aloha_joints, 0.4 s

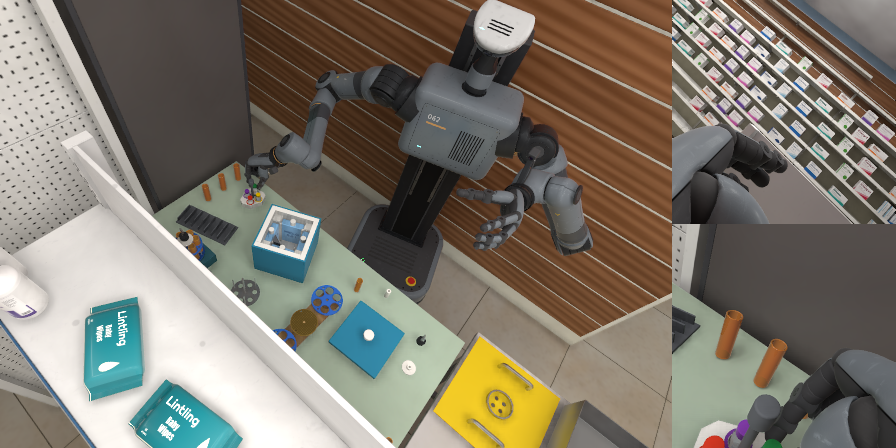R joints -33 51 8 130 9 -94 116, 345 -528 63, 22 -5 -97, -13 -99 2, 3, tips 17 32 124, 24 58 126, 6 44 68, -13 41 60. L joints 19 47 9 143 -142 52 -71, 485 81 474, 49 -87 -1, -85 -48 -21, 96, tips 17 13 122, 29 -106 123, 6 -107 125, -18 -107 121. Torso joints 539. Camera 1035 -55 1049, -56 -14 -82, -40 91 12
[0.323, 0.821, 0.159, 2.492, -2.476, 0.905, -1.245, 1.00, 0.017, 0.013, 0.122, 0.029, -0.106, 0.123, 0.006, -0.107, 0.125, -0.018, -0.107, 0.121, -0.584, 0.890, 0.138, 2.268, 0.164, -1.645, 2.032, 0.03, 0.017, 0.032, 0.124, 0.024, 0.058, 0.126, 0.006, 0.044, 0.068, -0.013, 0.041, 0.060, 0.539]

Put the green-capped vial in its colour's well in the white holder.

[0.323, 0.821, 0.159, 2.493, -2.476, 0.905, -1.245, 1.00, 0.017, 0.013, 0.122, 0.029, -0.106, 0.124, 0.006, -0.107, 0.125, -0.018, -0.107, 0.121, -0.582, 0.882, 0.114, 2.247, 0.144, -1.622, 2.042, 0.00, 0.018, 0.038, 0.122, 0.023, 0.051, 0.123, 0.006, 0.044, 0.068, -0.013, 0.041, 0.060, 0.539]
